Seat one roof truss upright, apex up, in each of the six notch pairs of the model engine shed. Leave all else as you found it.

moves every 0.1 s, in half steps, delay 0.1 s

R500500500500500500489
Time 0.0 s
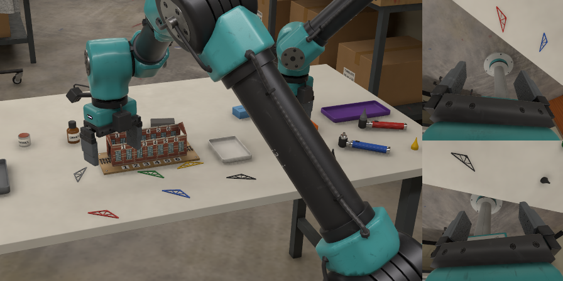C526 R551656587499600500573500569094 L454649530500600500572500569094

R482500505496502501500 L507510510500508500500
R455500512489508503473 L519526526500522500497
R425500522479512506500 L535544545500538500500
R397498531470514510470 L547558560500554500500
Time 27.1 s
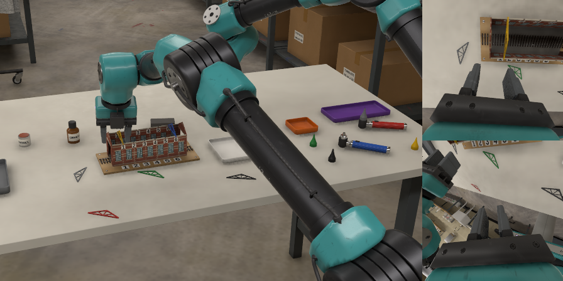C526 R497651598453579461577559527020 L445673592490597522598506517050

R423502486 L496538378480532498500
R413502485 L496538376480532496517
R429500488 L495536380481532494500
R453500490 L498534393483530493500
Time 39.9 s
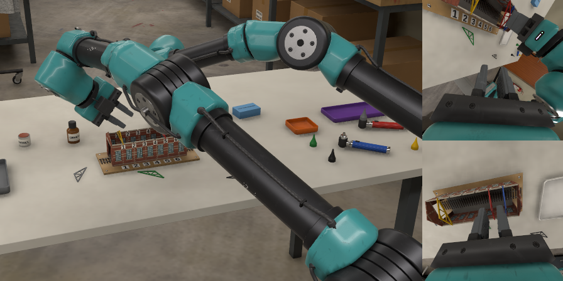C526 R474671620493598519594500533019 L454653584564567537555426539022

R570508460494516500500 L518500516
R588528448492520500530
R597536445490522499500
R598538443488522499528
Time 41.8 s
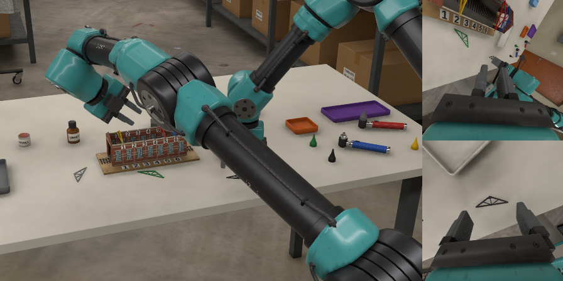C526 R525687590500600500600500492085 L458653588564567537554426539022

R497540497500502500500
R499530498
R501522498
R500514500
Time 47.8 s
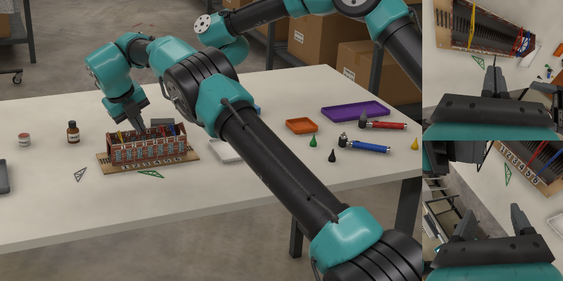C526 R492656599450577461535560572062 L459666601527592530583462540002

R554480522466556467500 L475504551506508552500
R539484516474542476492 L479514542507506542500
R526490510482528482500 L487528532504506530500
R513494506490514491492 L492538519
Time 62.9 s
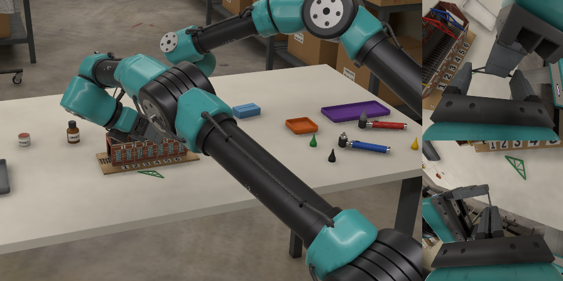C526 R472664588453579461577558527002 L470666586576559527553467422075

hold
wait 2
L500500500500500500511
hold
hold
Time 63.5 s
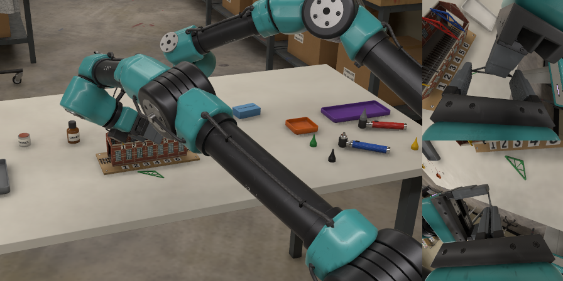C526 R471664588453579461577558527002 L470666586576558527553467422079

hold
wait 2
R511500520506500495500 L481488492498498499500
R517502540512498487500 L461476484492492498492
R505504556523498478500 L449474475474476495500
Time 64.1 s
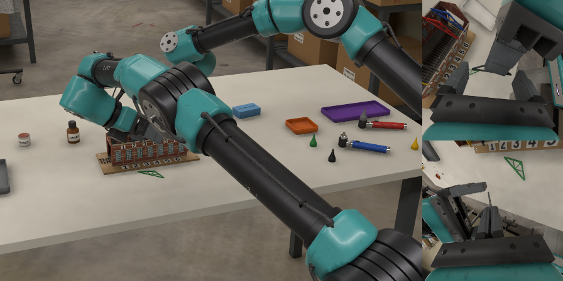C526 R472664589454580462577558527002 L470666586576559527553467422086

R488508563532500470500 L443478467455458489500
R480508563536504469500 L438480463446448484492
R478510562540508470500 L436480463445444482500
R478508562544510471500 L435478460443440481492
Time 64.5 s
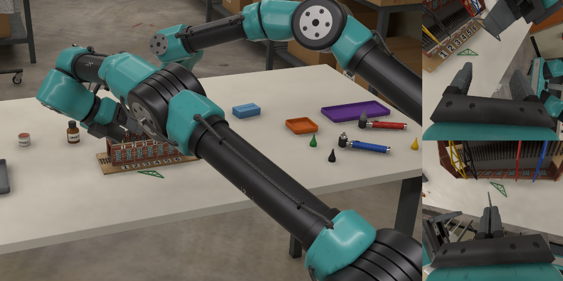C526 R471665603472594481586534537002 L456660579573561531567444452070

R479510558543512475500 L435480460445440482500
R484518549537512481500 L440482464449444481492
R487530538529510486500 L445482465453448482500
R492540521517506492500 L460488474464462487492
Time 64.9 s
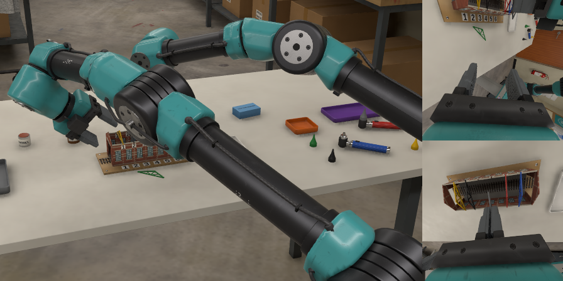C526 R468666614488599508593509536002 L444656571568564535568426504058

R496542507 L472492483476474491500
R499526502 L487496494489486495492
L495498496
R500500500 L499500498500500500492
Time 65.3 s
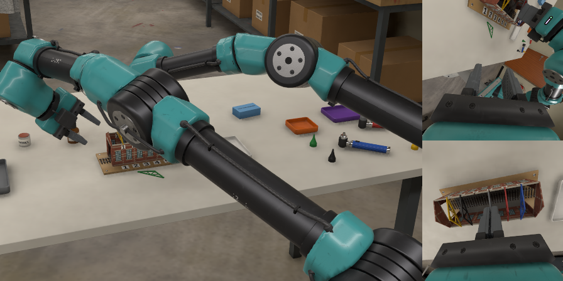C526 R466675618493598518594501533002 L436653566564567537555426539038

L500502500
L499500502500500500492
hold
L500500500
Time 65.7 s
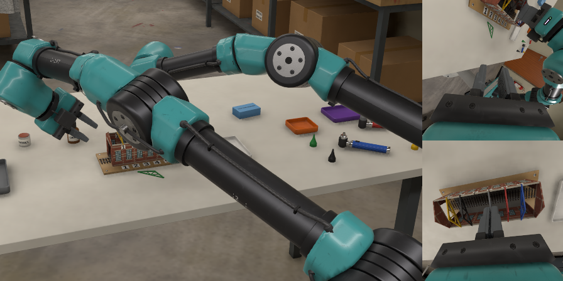C526 R466675618493598518594501533002 L435653566564567537554426539022

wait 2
R500502500
R498506499499500498500
R498512501497500497500
R498510501
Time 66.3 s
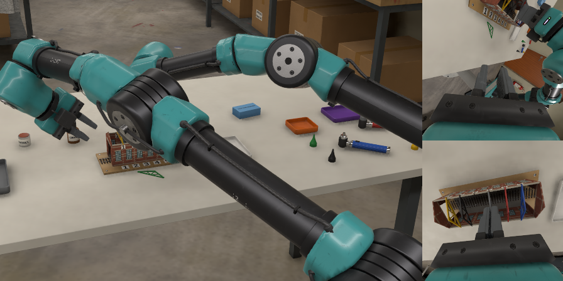C526 R466675618493598518594500533002 L435653566564567537555426539022

R500506500
R500504500500504500500
R502504501498506499500
R502504501498506499500
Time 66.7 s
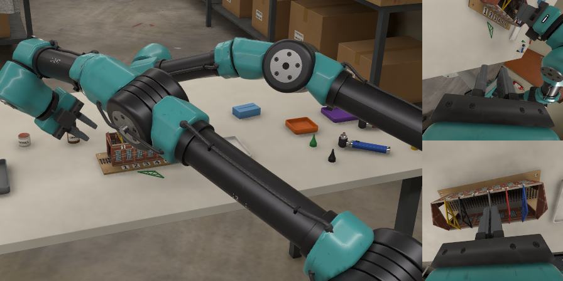C526 R466676618494598517594500533002 L435653566564567537555426539022

R504504501500506500500
R502502501500506500500
R502504501
R502504501502498501500
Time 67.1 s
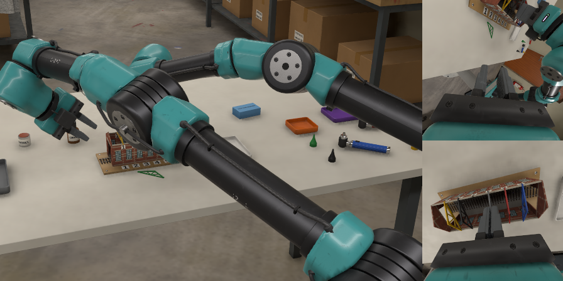C526 R466677618494598517596500529002 L435653566564567537554426539022

R502502501502492501500
R502504501502492499500
R502504501502492499500
R502504501502492501500 L500500500
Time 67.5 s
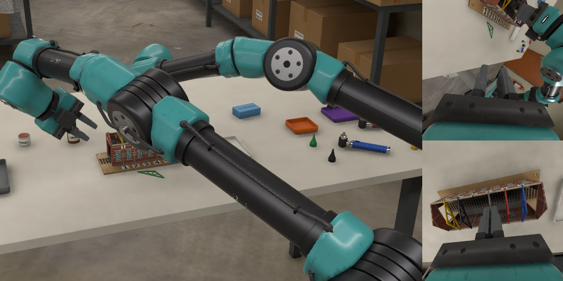C526 R466677618494598518595500532002 L435653566564567537555426539022

R502502501502494501500
R502502501500498500500
R500502500500502500500
hold
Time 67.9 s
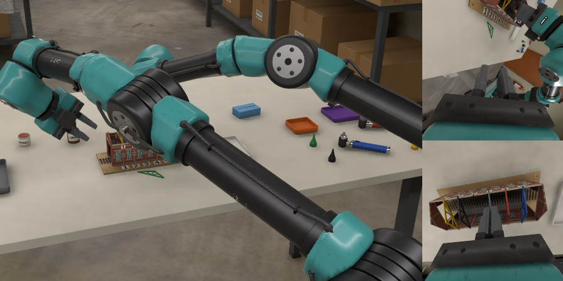C526 R467677618493598519594500535002 L435653566564567537554426539022

R500500500501502498500
R500502500
hold
hold
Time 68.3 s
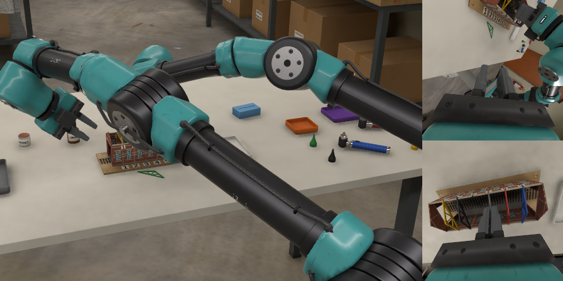C526 R467677618494598519594500533002 L435653566564567537555426539022

R500502500500500500513
hold
hold
hold
R500496500
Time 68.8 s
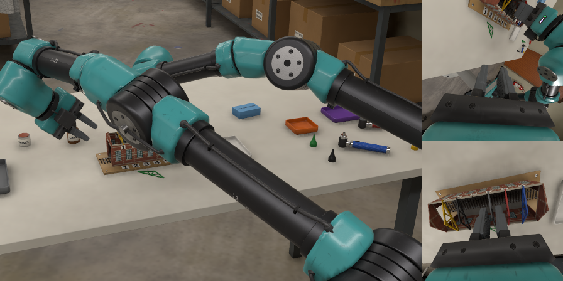C526 R467678618494598519594500533015 L435653566564567537555426539022

R500476500
R499456496500500500497
R500452485496502499500
R503468470492504498495
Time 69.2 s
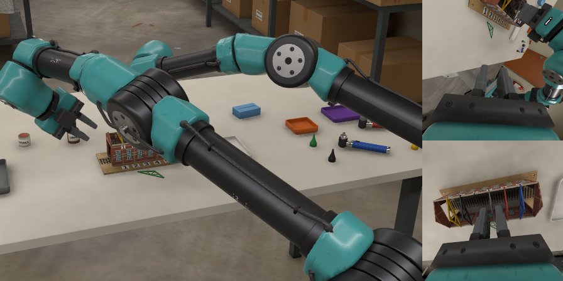C526 R466673618493598519594500533012 L435653566564567537555426539022

R505504441486506498500
R506538416482508497497
R506558414481510494500
R506562429483510493500
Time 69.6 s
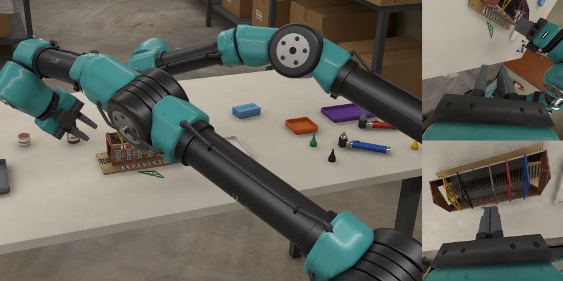C526 R467673606496599510596501529000 L435653566564567537555426539022

R504554449487506494500
R502536465492504498500
R503518484
R502504494
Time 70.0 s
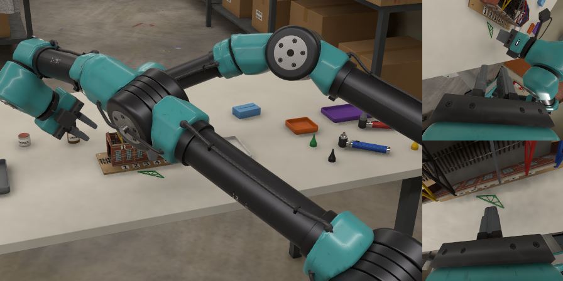C526 R468683595500600501597500524000 L435653566564567537555426539022

hold
hold
hold
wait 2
R498522506500502500500
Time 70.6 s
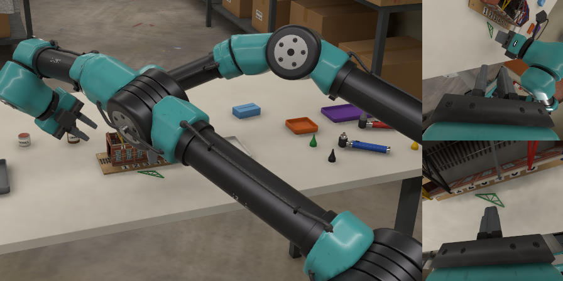C526 R468685593500600500597500524000 L435653566564567537555426539022

R497542512
R497546512499502498500
R496538507
R499528504500502500500
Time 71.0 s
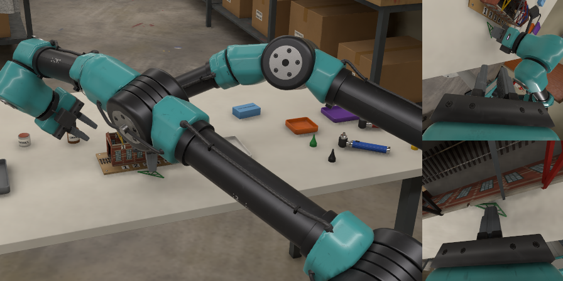C526 R468691595500600500597500522000 L435653566564567537555426539022

R499518502
hold
R500506500
hold
hold
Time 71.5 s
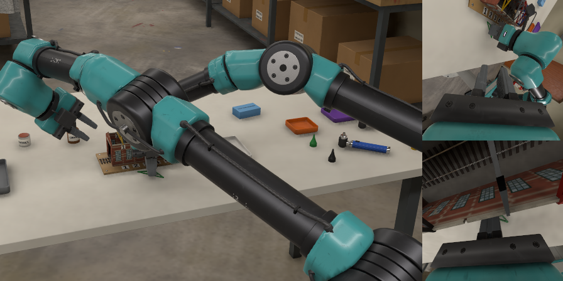C526 R467695595500600500598500522000 L435653566564567537555426539022

R506506495
R514506487
R518506480
R519508478
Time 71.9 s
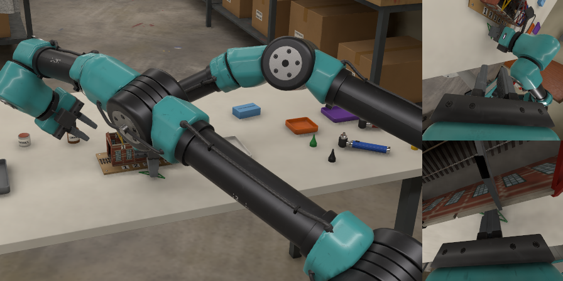C526 R469695594500600500598500522000 L435653566564567537555426539022

R499502502500500500505
hold
hold
hold
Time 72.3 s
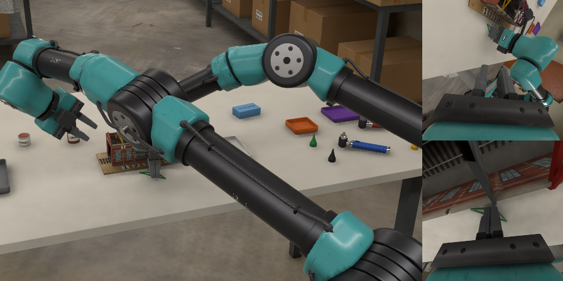C526 R469695594500600500598500522000 L435653566564567537555426539022

hold
R500476500
R498454499
R494448500500498500500
R492460500500496500500
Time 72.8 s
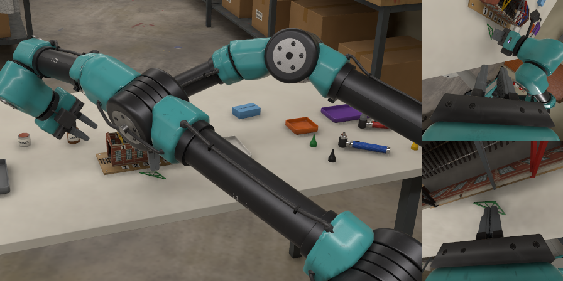C526 R469689594500600500598500522000 L435653566564567537555426539022

R494476498
R496490499
hold
hold
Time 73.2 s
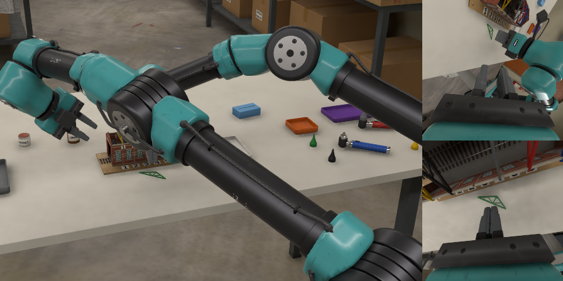C526 R468684593500600500597500523000 L435653566564567537555426539022

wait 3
R501522502
R503544503
R504548501
R502536501
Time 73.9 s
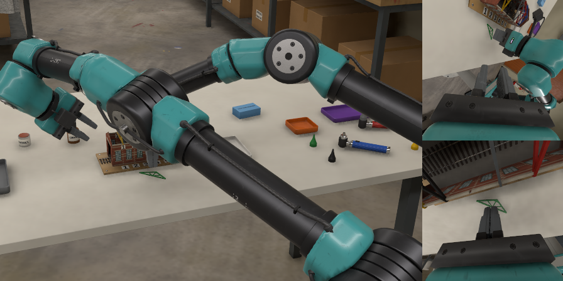C526 R468689594500600500597500523000 L435653566564567537555426539022

R501528502
R501516502
R500508500
hold
